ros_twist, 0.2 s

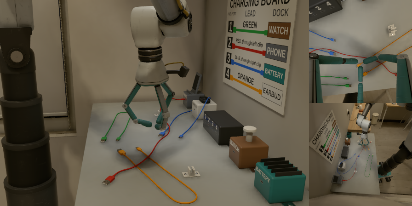R 321 -303 59, 10 6 -99, -87 -47 -12, 17, tips 0 -15 168, 13 8 168, -13 7 168. Base. Camera -8 -1017 362, 40 88 -27, 91 -41 0

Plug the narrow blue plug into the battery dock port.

twist: {linear: {x: 0.088, y: 0.049, z: 0.004}, angular: {x: 0.02, y: 0.01, z: -1.84}}
gripper: {position: 0.017}
thumb: {thumb_x: 0.000, thumb_y: 0.000, thumb_z: 0.000}
index: {index_x: 0.000, index_y: 0.000, index_z: 0.000}
middle: {middle_x: 0.000, middle_y: 0.000, middle_z: 0.000}
cmd_vel: {linear: {x: 0.000, y: 0.000}, angular: {z: 0.00}}
